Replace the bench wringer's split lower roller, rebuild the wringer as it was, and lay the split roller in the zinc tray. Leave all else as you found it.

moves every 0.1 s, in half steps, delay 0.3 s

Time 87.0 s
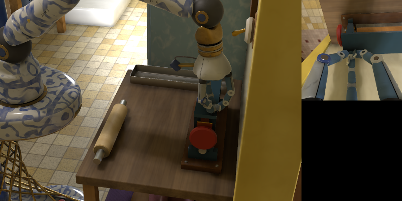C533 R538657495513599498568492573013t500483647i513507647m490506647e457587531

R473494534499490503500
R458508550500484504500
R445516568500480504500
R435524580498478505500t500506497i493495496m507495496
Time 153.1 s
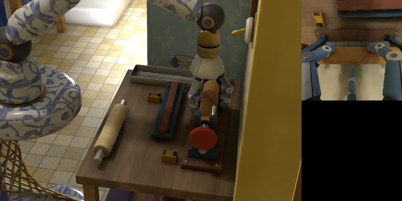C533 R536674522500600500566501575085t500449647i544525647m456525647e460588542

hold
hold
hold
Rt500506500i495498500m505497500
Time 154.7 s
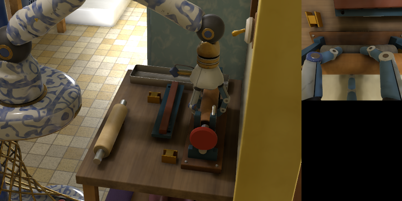C533 R536681522499600500567501575051t500467646i527513645m467519647e462590542

hold
hold
R502486499
R500474500
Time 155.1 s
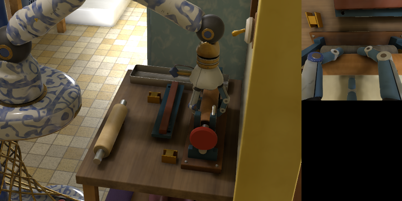C533 R535681522499600500567501574047t500469646i524509644m467520647e462590542

R500458500
R500446500
R500430500500498496500
R502410499499498494500
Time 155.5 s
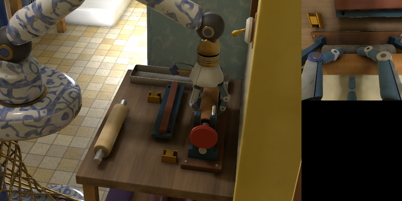C533 R535678522499600500567501574047t500470646i524509644m467520648e461589542

R500400500
R497408499498500496500
R476434497498500496500
R453460495
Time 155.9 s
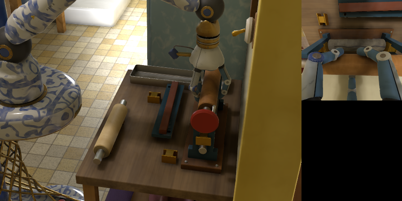C533 R535663522501600500566499575046t500471646i523508644m467521648e458585542

R429498493
R418532493498500501500
R415552492497500504500
R419560492497500504500t500506498i492502498m517487494
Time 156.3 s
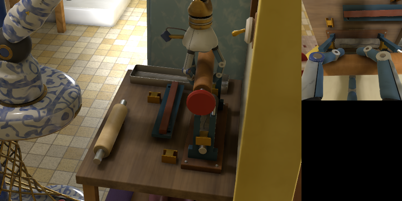C533 R529653521503600499566499575045t500472646i523508644m467521648e451578543

R425566493497500504500
R427570492497500504500
R429570493
R429568493499500503500
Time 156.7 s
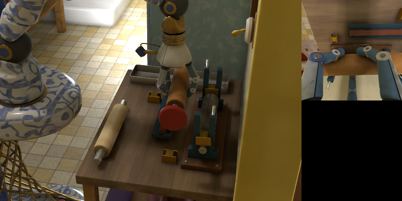C533 R511665519501600497567501575045t500472646i523508644m467521648e440570544

R429568493497500504500
R436566494
R453556495
R471542497498502501500
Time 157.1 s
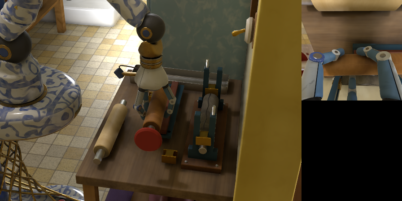C533 R496681518499600496566503575045t500472646i523508644m467521648e436568544

R488522499i491503498
hold
hold
hold
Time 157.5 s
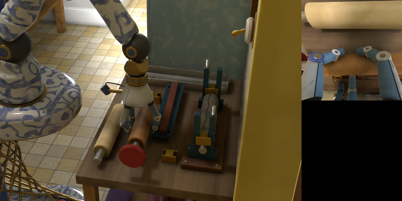C533 R487693517498600495567505574045t500472646i523508644m467521648e438569542

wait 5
R497504499502502499500
R496512500502504499500
R496520500
R498522501
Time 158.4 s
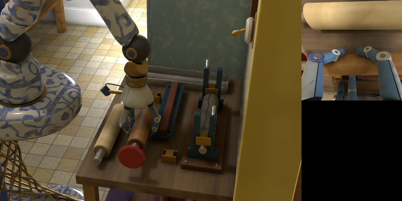C533 R487693517498600495567505574045t500472646i523508644m467521648e438570542

R500522500
R500518500e514510502
Re506504504
R498498501
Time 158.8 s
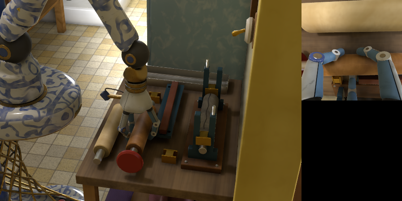C533 R487698517498600495568505573045t500472646i523508644m467521648e441571541

hold
hold
R500496500t500505498i491503497m518488493
hold
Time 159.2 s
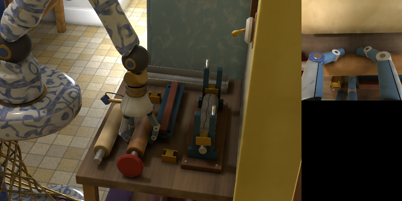C533 R487701517498600495568505573044t500472645i523508644m467521648e443573541

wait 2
R500500500t500503499i495501499m511493497
Rt500501500i499500500m502499500
Rt500499500i501500500m499500500
Rt500498500i501501500m499500500
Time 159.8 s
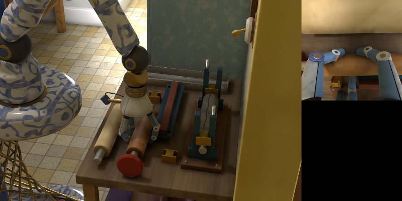C533 R487701517498600495568505573044t500472645i522508644m467521648e443573541

Rt500497500i502502500m499500500
Rt500497500i503502500m499501500
Rt500490500i510508501m494503499
Rt500485501i518515502m490504499
Rt500480501i516514502m489505499
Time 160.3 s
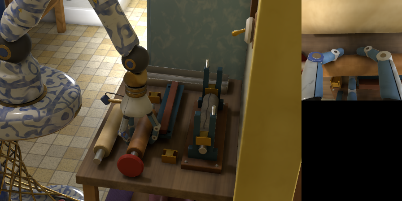C533 R487701517498600495568505573049t500470645i524508644m464522648e443573541

Rt500488500m494502499
Rt500495500m499500499
Rm502498500
R500488500
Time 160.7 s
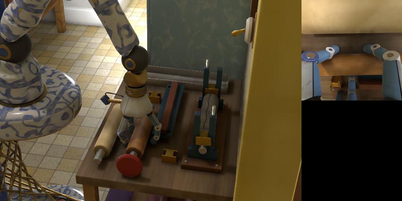C533 R487701517498600495568504573077t500455646i539521646m456526647e443573541

R500460500m502499500
R504440498499498498500t500505500i496498500m504498500
R516436492499488498500t500510500i491495500m508496500
R531440482500476500500t500512500i489494500m510494500
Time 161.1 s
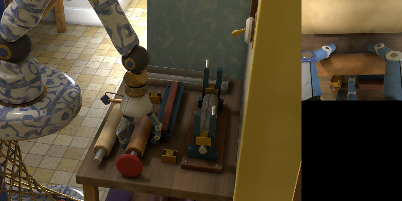C533 R487700517498600495568505573084t500450646i543524646m456525647e442572541

R544444476499468498500t500512500i490495500m510494500
R547446474499464498500t500501500i499500500m501499500
R548446476499462498500t500504499i494497499m506497499
R550446475499464498500t500503500i497499500m503498500
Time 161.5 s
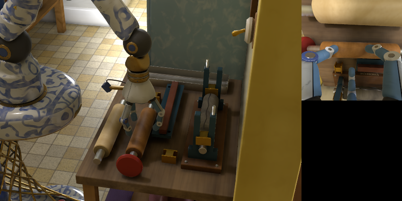C533 R490687515500600495561504579068t500459646i536520646m462522647e436568542

R550446475498464496500i496498500m504498500
R546448476498462496500t500501500m502499500
R545452477501462497500t500505499i493495498m508495498
R541460479501462497500t500500501i501500500m501500500
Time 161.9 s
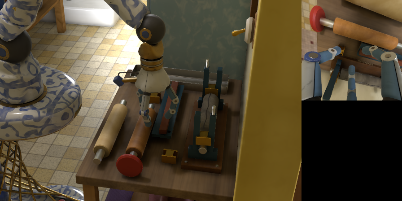C533 R501675509502600495538504592055t500465646i530517646m469518646e436569540

R537470479498464496500t500504499i496498499m504497499
R538474478498464496500t500498500i503502501m498501501
R552484474498462496500t500499500
R557502471498464496500
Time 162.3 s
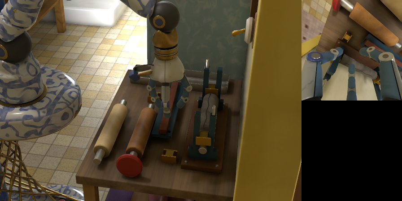C533 R510666505505600496511503599045t500469646i526515645m474515646e438570536

R548526476498464496500
R534544483499470498500
R521550489499482498500
R512542494
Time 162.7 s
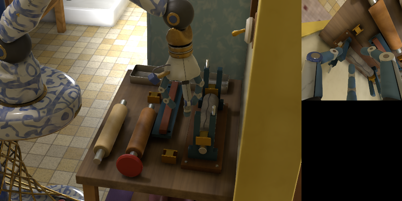C533 R521662499508600497484504599049t500467646i528516646m472516646e443575531

R504522498
hold
hold
R501506502
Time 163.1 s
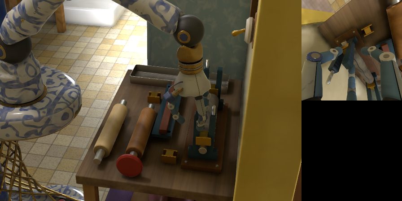C533 R526672497509600498469505595049t500467646i528516646m472516646e449581527

R503516501
R501524502500498500500
R501526502
R500526500
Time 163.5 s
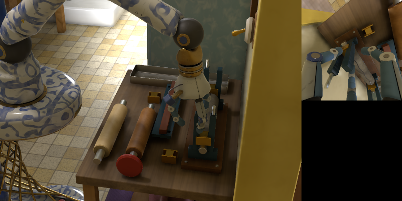C533 R526673497510599498469505595049t500467646i528516646m472516646e449582527

R500524500
R500522500
R500518500
R500510500
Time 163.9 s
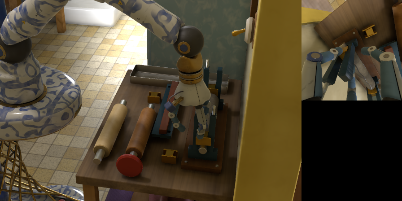C533 R526679497510600498468505595049t500467646i528516646m472516646e451583526

hold
hold
Rt500505500i496498500m505498500
Rt500511500i491495500m509495500
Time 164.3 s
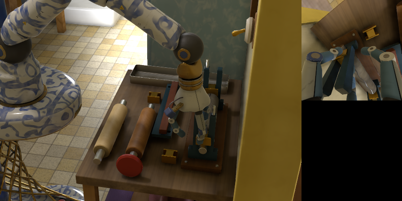C533 R527682497510600498468505595049t500467646i528516646m472516646e452585525

Rt500511500i491495500m510494500
Rt500512500i490494500m510494500
Rt500498500i490494500m502499500
Rt500503498i500500499m503497498
Rt500507497i498499498m507494496
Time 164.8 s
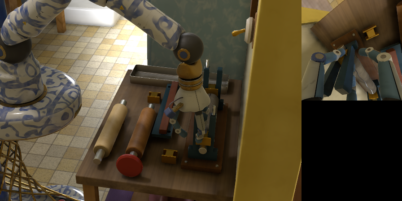C533 R527682497510599498468505595034t500475647i522513646m479513647e452585525

Rt500511496i496497496m510493495
Rt500511496m511493495
R498500501m510492495
Ri498499499
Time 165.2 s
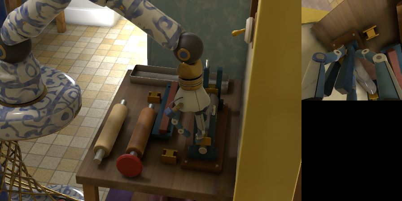C533 R527682497510599498468505595029t500475647i516510645m480512647e452585525

hold
hold
R498488501
R500474500
R500458500
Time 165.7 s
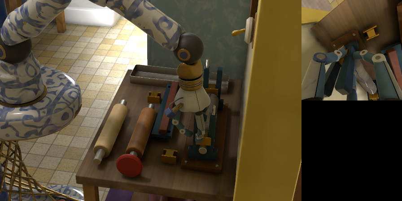C533 R527682497510599498469505595023t500476647i511506642m481513647e452585525

R500444500
R498428501
R498418501m509490495
R498414501
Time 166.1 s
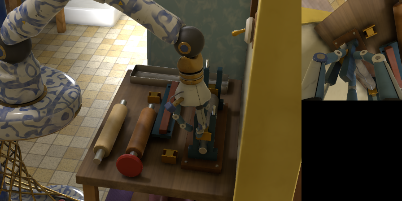C533 R527677497510599498468505595023t500476647i511506642m481513647e450583526

R499414498
R495414489
R489426474501500497500
R480474452500500496500
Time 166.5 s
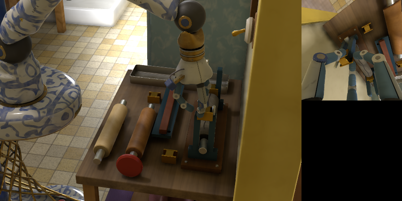C533 R527660497510599498468505595023t500476647i511506642m481513647e447579527

R474530435499500494500m507488495e488500481
R476576440499500494500
R483596457498500492500
R486604469497500490500
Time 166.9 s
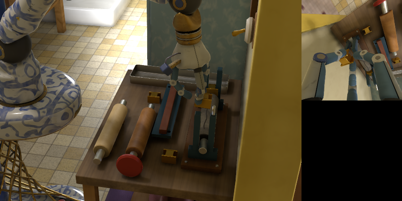C533 R524650489512599498469506595023t500477647i511506642m482514647e443577526

R488608472495500491500
R489608474496500493500
R489602479498500492500
R492584484
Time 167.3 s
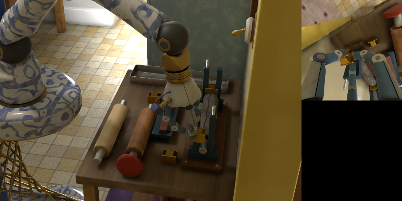C533 R520671480518598497469508595023t500477647i511506642m482513646e443579521

R495562491498500496500
R496534497
hold
R500498500m506487495
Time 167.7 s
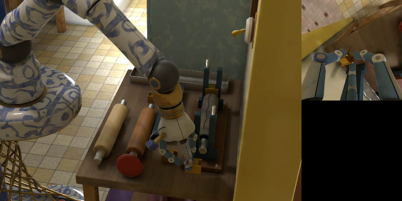C533 R518690476522598496469510595023t500477647i511506642m482513646e445585515

hold
R500500500
R500506500503502501500
R500516500506504499500
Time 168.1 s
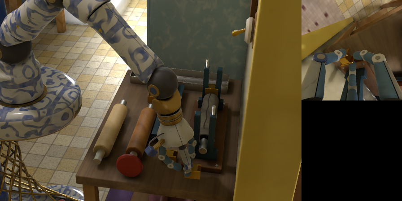C533 R518693476522597496469511595023t500477647i511506642m481513647e446586514

R499522498
R500524500
R499524503
R500520500
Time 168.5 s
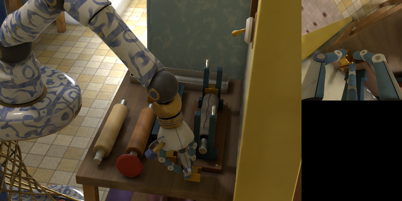C533 R518696476522597498471509595023t500477647i511506642m481513647e447588513

R499508498
R500502500
hold
hold
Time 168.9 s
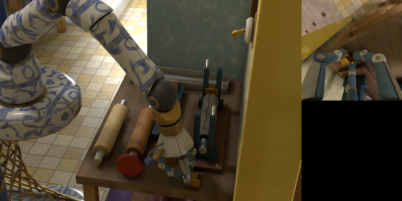C533 R518701476522597498471509595023t500477647i511506642m481513647e448590511

Rt500507498m507493497
Rt500502499m502497499
Rt500499500m499500500
Rt500499500i501501500m498500500
Rt500498500i502501500m498500500
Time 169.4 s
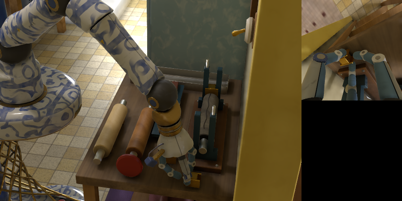C533 R518701476523597498471509595023t500477647i511506642m481513647e448590511

Rt500498500i503502501m498500500
Rt500494500i508505502m495502500
R500500500i510506503
Rt500497500i510506503m496501500
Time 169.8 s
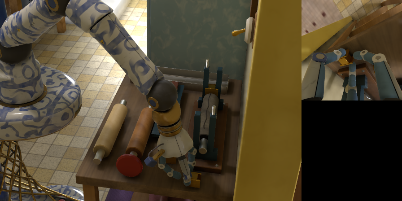C533 R518701476523597498471509595027t500475647i512507642m479514647e448590511

Ri508504502
R500494500
R500470500i503502501
R500442500
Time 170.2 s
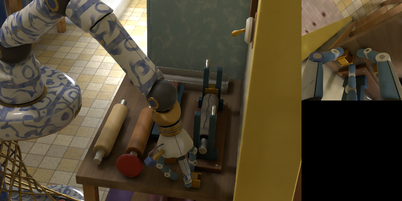C533 R518701476523597498471509595040t500469647i521512645m474516647e448590511

R500416500
R500402500501500502500
R500396500e479464529
R500394500
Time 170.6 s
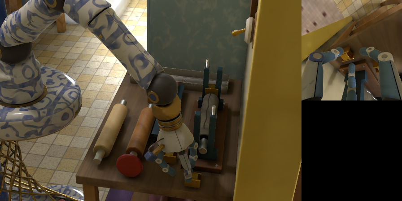C533 R518695476523597498471509595044t500469647i526515646m473515647e446587512

R503392501
R503394501
R503398510
R506404526500500500500t500498500i502501500m498501500
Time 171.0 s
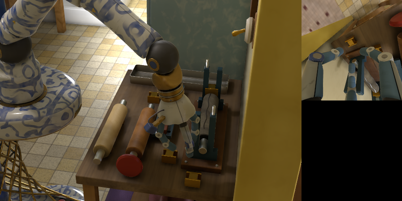C533 R518673476522597498471508595045t500469647i526515647m473515647e441580518

R514430554499500498500i503501500
R521458581498500496500
R524480600499500494500
R525494602499500494500
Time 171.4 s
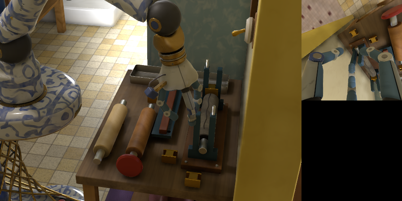C533 R519651478522597498471509595045t500469647i526515647m473516647e437575522

R525500602499498494500
R525500602497498495500
R524500604497500495500
R524500604499500494500
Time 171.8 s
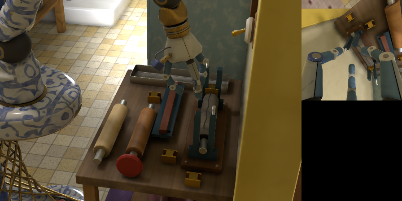C533 R524645497526596496472511595049t500467647i529516647m472516647e434570532

R525500602499500494500
R525498602499500494500
R526500604499498494500
R525500602499498494500
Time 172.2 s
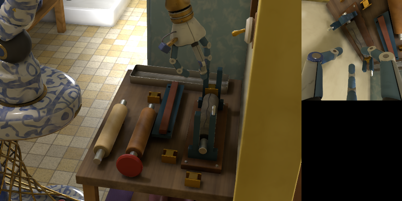C533 R530645519530595495472514595049t500467647i529516647m472516647e433567540

R523508598497500495500
R522522596497500495500
R517552572
R512582546501500497500
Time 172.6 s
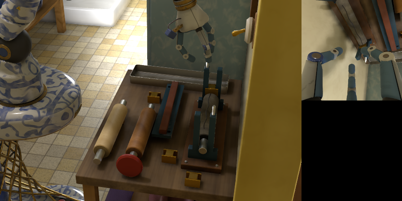C533 R535645541534594493472517595049t500467647i529516647m472516647e434567547

R506596520
R501596506
R498576501
R498556501
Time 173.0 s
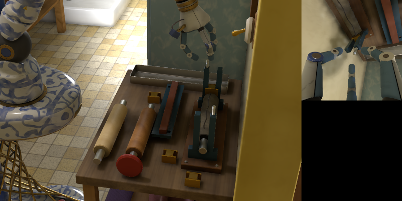C533 R539656557537593492473519594049t500467647i529516647m472516647e440570552

R497530499
hold
hold
hold
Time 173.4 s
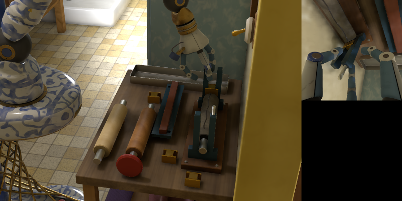C533 R539673558537593492473519594049t500467647i529516647m472516647e446573553

R500508500500498500500e502502508
R500516500
R499524503
R500526500
